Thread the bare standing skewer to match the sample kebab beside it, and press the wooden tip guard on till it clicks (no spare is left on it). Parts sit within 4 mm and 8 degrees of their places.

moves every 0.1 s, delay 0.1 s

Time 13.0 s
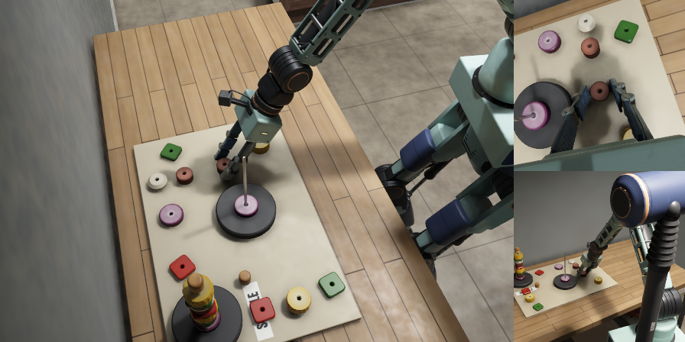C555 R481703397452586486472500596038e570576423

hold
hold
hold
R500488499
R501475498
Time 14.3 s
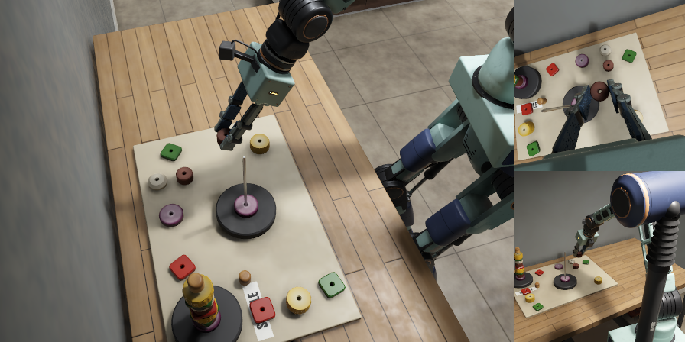C555 R486662386452586486471500596035e592558424

R514464468
R516471465
R514484470
R510494478
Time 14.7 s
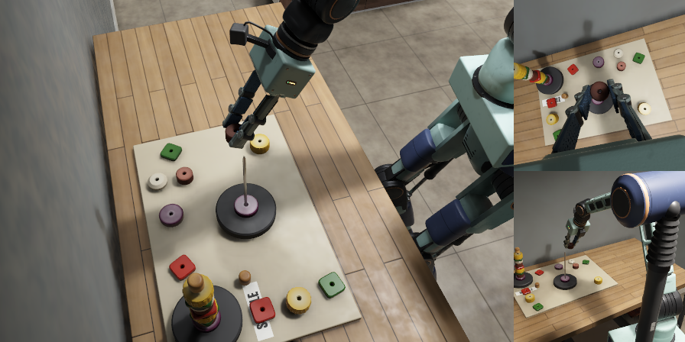C555 R492648374452587486471500596035e598555420

R505499489
hold
hold
hold
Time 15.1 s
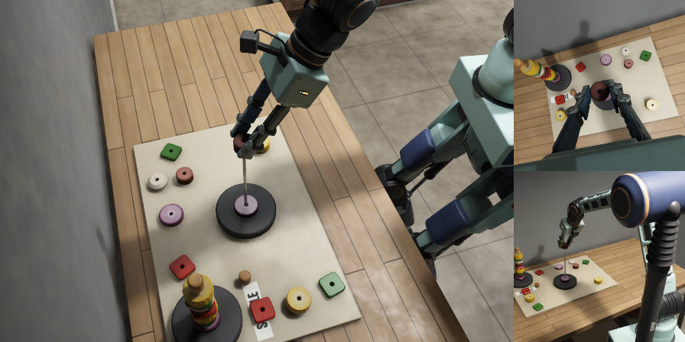C555 R495646368452587486471500596035e600555418

R499509500
R499517500
R499519500
R500516500
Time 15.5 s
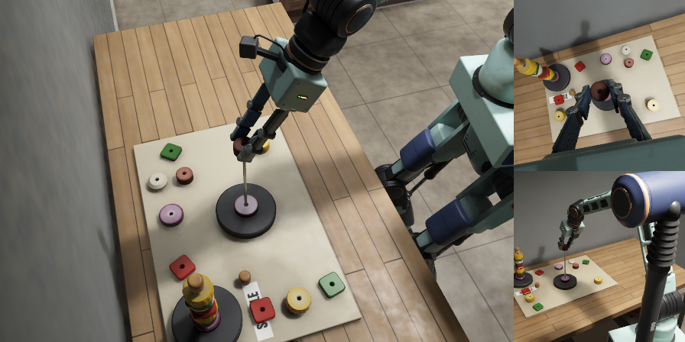C555 R494651368452587485471500596035e598556417

R500517500
R500522500
R500532500
R500540500
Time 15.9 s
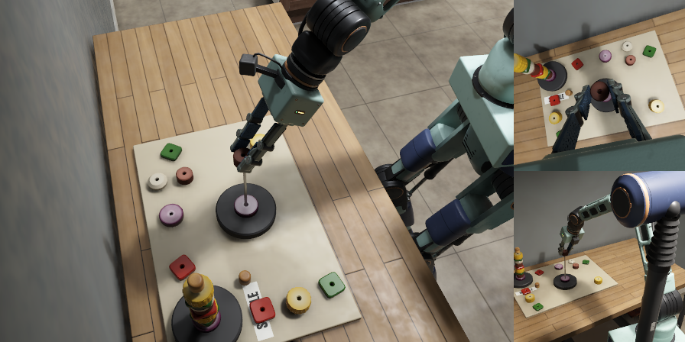C555 R494658368452587485471500596035e595557416

R500545500
R500545500
R500544500
R500542500
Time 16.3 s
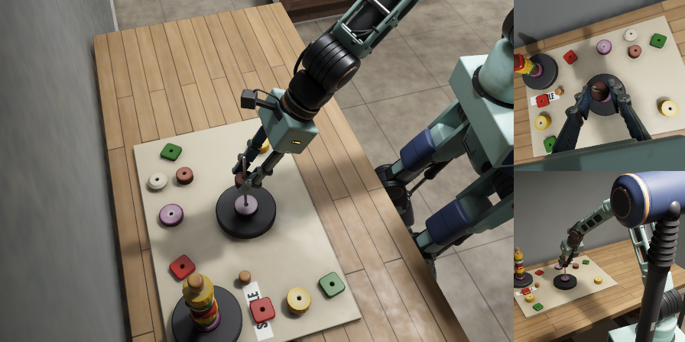C555 R494677368452587485471500596035e588562411

R501535500
R501525500
R500514500
R500506499500500500518
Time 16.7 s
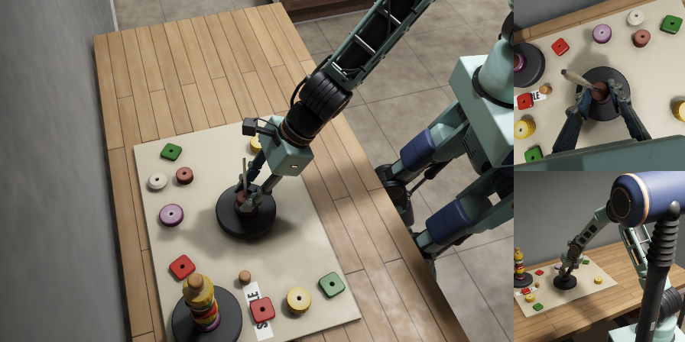C555 R494693368452587485471500596035e582569403

R500502500
hold
hold
hold
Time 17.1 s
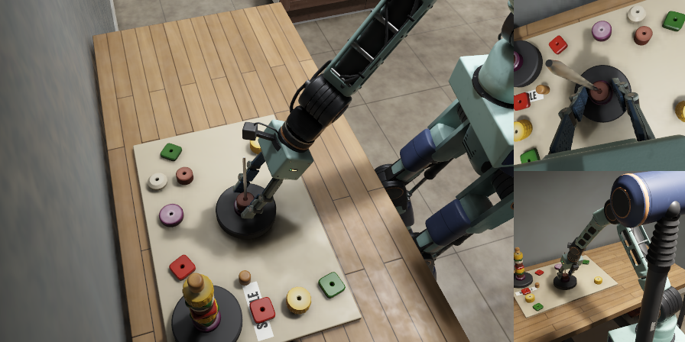C555 R494694368452587485471500596053e582569403

hold
R509493501500499500507
R520486501
R532482495500497500500
R540482485500496500500
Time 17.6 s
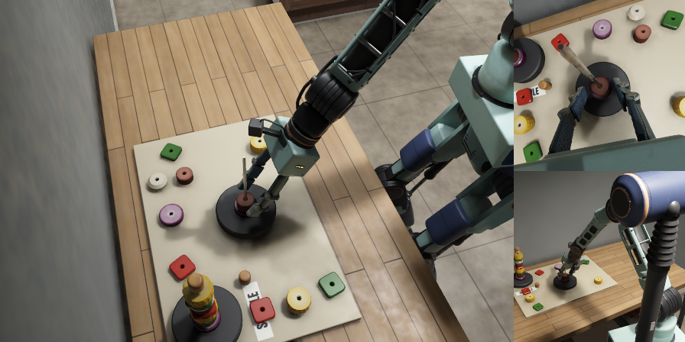C555 R498691368452586485471500596060e586566404

R544485477500495500500
R544489471501495500500
R543493467501494500500
R541496463500494499500
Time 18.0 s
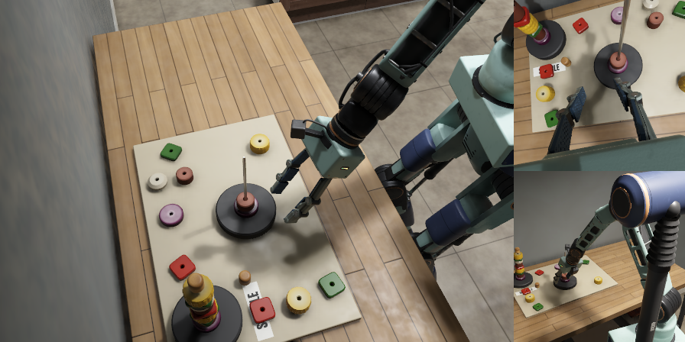C555 R517684359453586482464500593060e600558400

R539500462500495499500
R536504461501495500500
R531510459500495500500
R524516461500495500500
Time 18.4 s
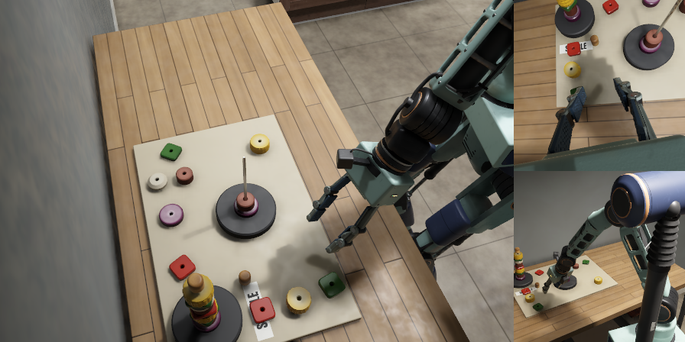C555 R536684340455586478455500589060e613558388

R512519472
R504517483500498500500
R499509493
R499503499
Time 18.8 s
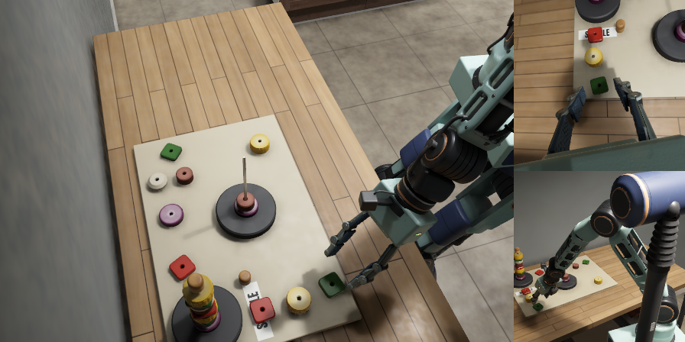C555 R540692329456587476452499587060e614563380

R500500500
hold
R500501500
R498506499
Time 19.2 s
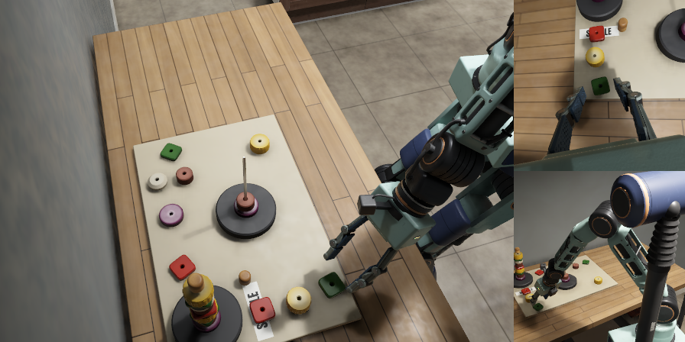C555 R540692329456586476451500587060e614563380

R496513497
R493520495
R492522495
R493518497
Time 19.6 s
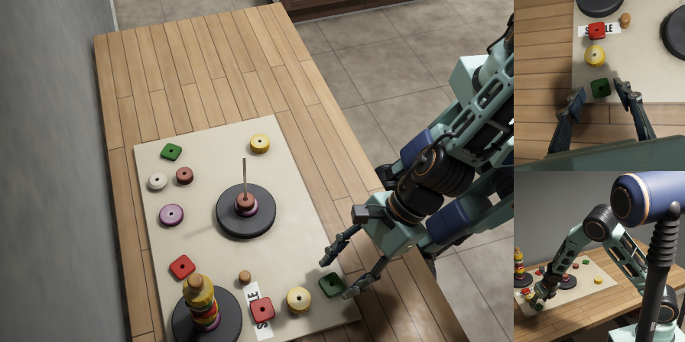C555 R538700327456587476451499587060e611569373

R496511497
R498505499
hold
hold
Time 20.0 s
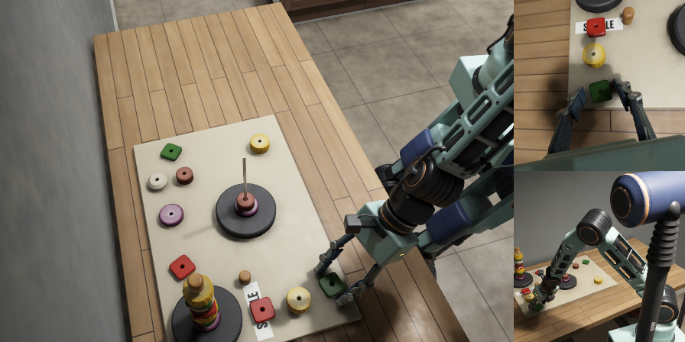C555 R536703326456586476451500587060e610571371

R500499500500500500478
hold
R500500500
hold
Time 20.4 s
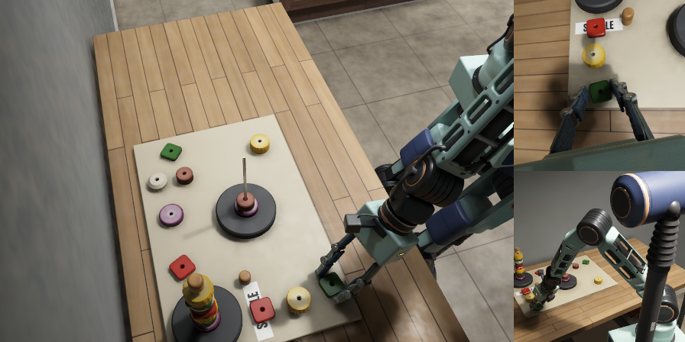C555 R536703326456586476451500587043e610571371

hold
hold
R498491501
R496480504
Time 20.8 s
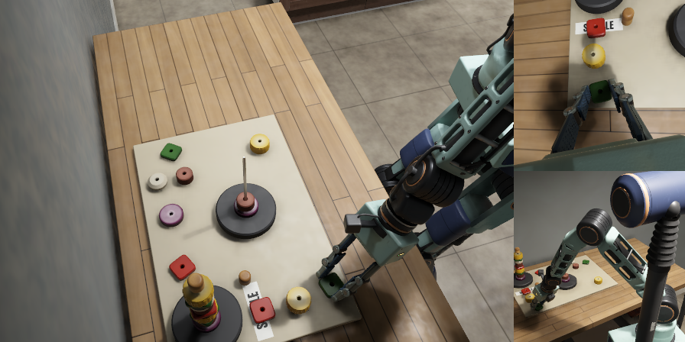C555 R536703327456587476451499587040e610571371

R491469509500501500500
R486462514500503499500e489478539
R481459517499504499500e488479543
R478460520500504500500e492483540
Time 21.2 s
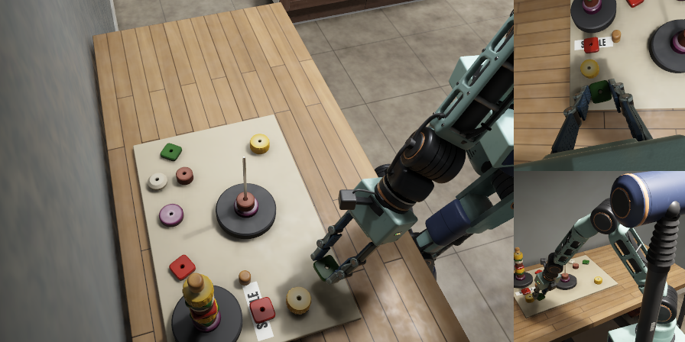C555 R530686332455587477455500589040e607561388

R478461521500504500500e495486536
R477463523500504500500
R475464524500504500500
R474465525500504500500
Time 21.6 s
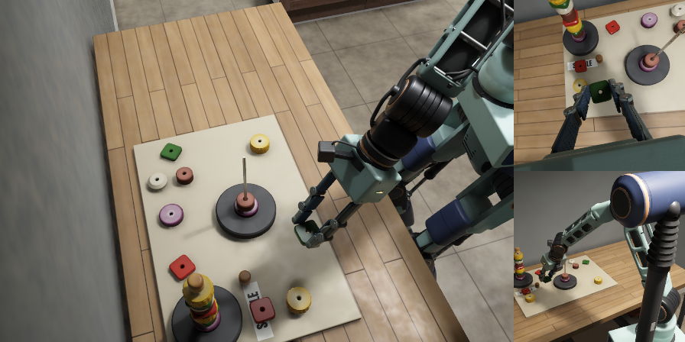C555 R521671341454586480460500591040e605557399

R474467525500504500500
R472468527500505500500
R471470528500505500500
R470472528500504500500
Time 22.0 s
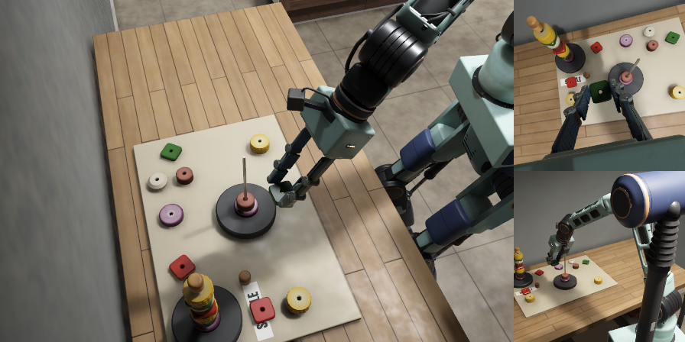C555 R510656353453587483466500594040e605554408

R470476529500504500500
R472482528500503500500
R478489522500502500500
R485494515
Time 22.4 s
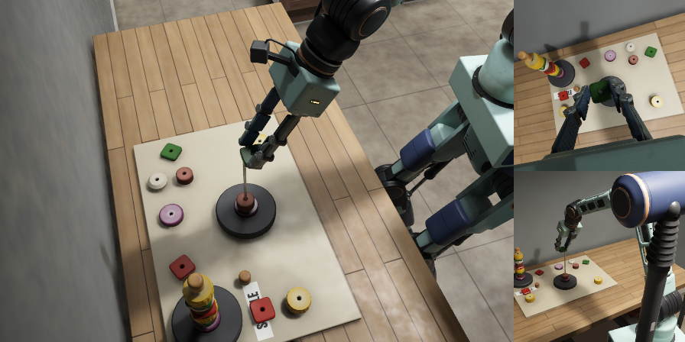C555 R497647365453587485470501596040e603554414

R493497507500501501500
hold
R500500500
hold
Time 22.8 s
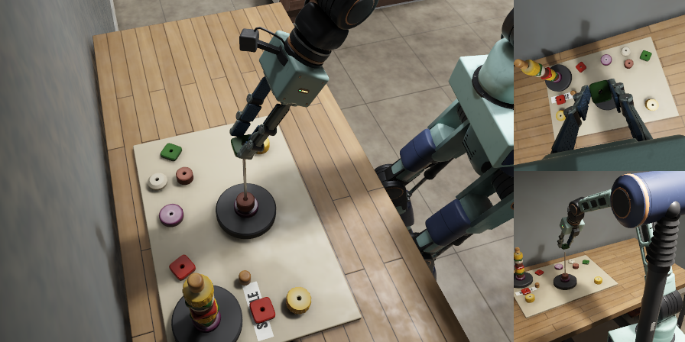C555 R494645368452586485471501596040e601554415

R500502500
R500508500
R499515500
R499517500
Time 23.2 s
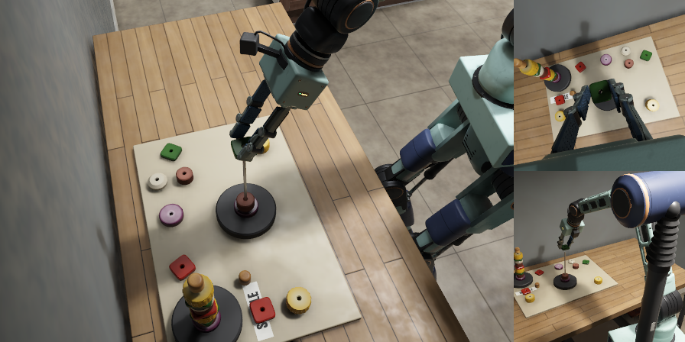C555 R494649368452586485472500596040e600555414

R500516500
R501515500
R500516500
R500525500
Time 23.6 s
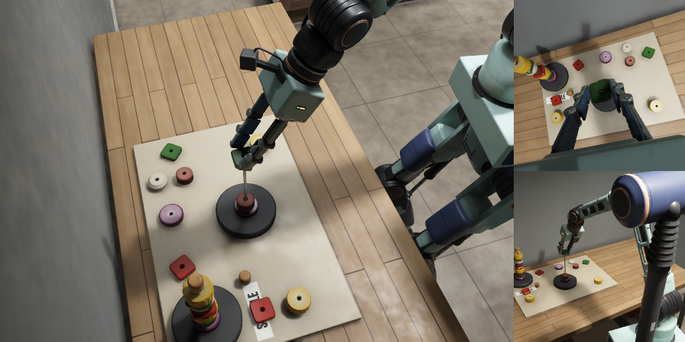C555 R494655368452586485472500596040e599556413

R500534500
R500539500
R501542500
R500541500
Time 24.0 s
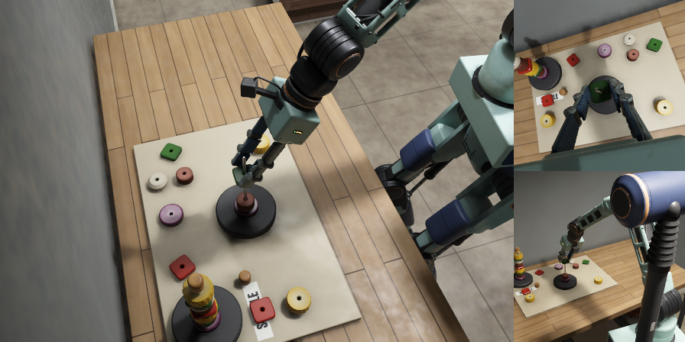C555 R494670368452586485472500596040e593559410

R500539500
R500530500
R501522500
R501513500
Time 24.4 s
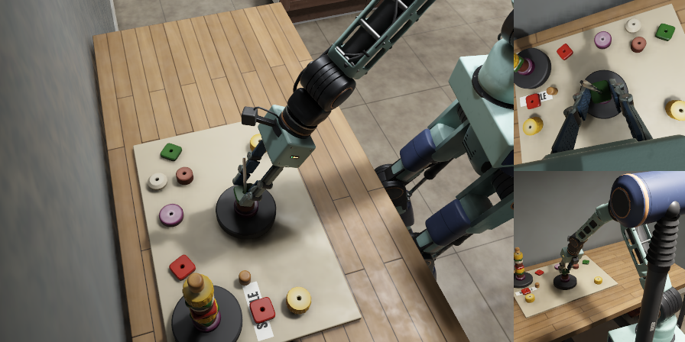C555 R494685368452586485472500596040e587565405

R500507500501500500517
hold
R500500500500500500500
hold
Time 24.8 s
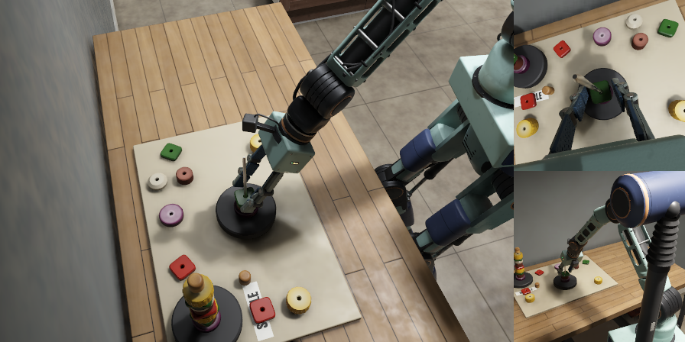C555 R494688368452587486472500596057e585567403

hold
hold
R507494505500500500509
R515488513
R521485527
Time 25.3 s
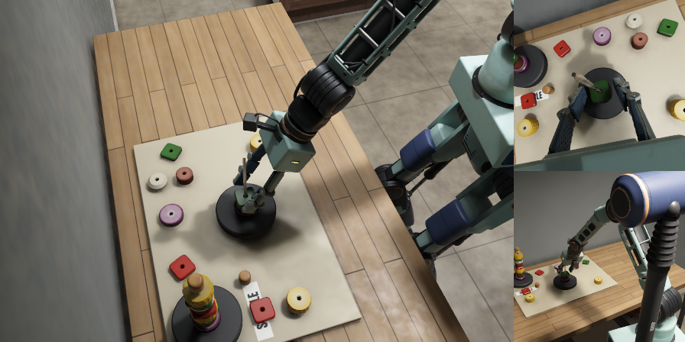C555 R496687369452586486472500596059e589564405

R522487538
R518491546
R515497550500500499500
R512503553
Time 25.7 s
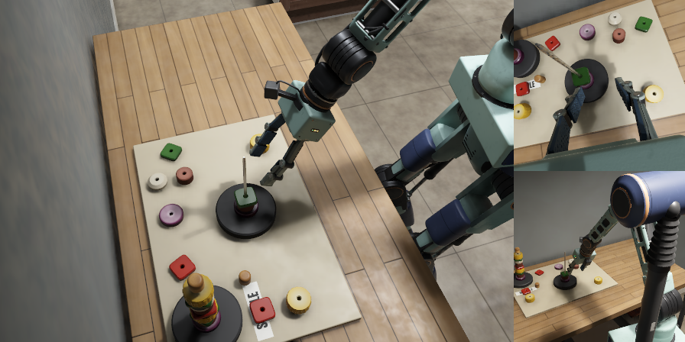C555 R505682387451586486472500596066e596557419

R508507552
R503514547
R500520542
R497521529
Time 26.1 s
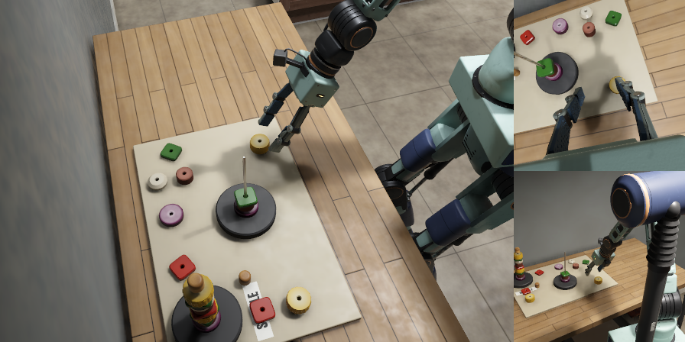C555 R508686408452586486472500596066e593558434

R496518515
R497510505
hold
hold
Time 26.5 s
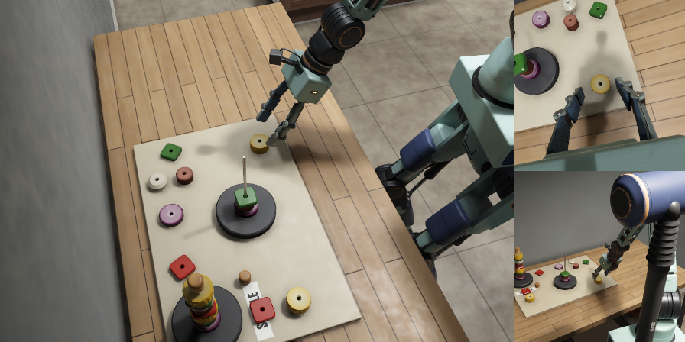C555 R506692415452587486472500596066e590560437

hold
R497507499
R493514498
R491519498
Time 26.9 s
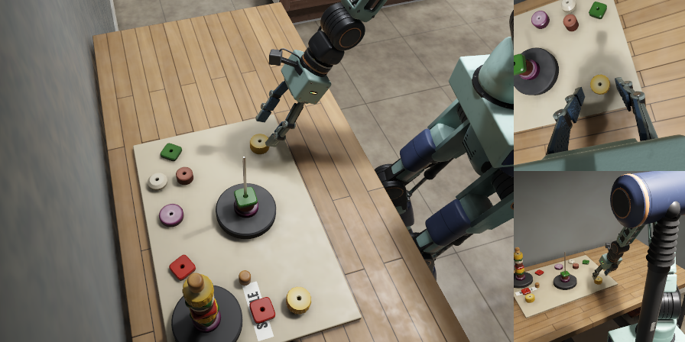C555 R506693415452587486472500596066e588561436

R490520498
R492517498
R495511498
R498505499
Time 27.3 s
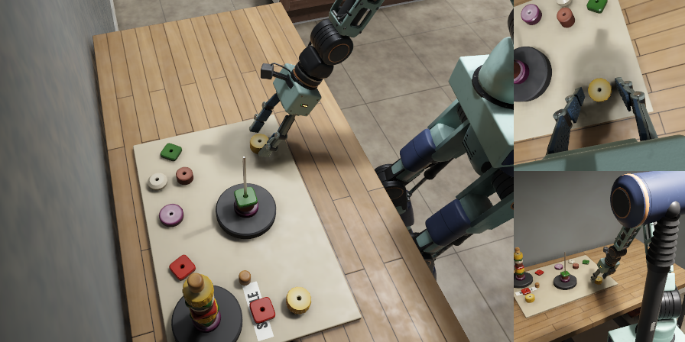C555 R502702413452587486472500596066e580567434

hold
hold
R500500500500500500477
hold
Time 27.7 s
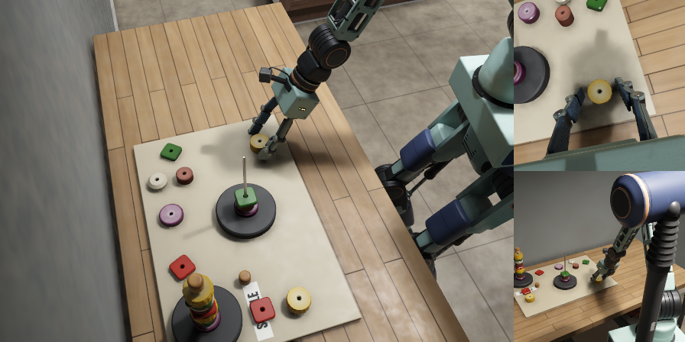C555 R501703413452587486472500596066e580567433

hold
hold
hold
hold
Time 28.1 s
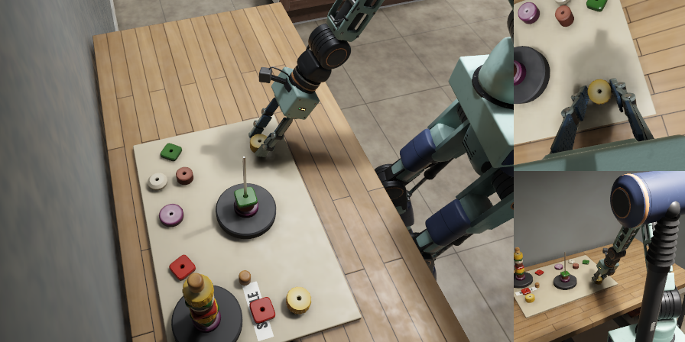C555 R501703413452587486472500596046e579567433

hold
hold
R500489498
R499478495
R498466489
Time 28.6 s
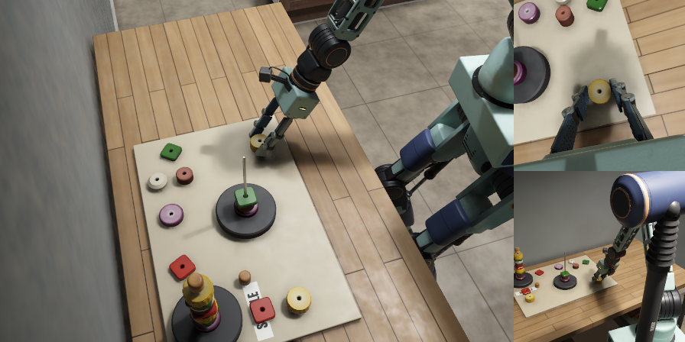C555 R501701413452587486472500596045e581566433

R497458483
R497455478
R496455475
R495457473
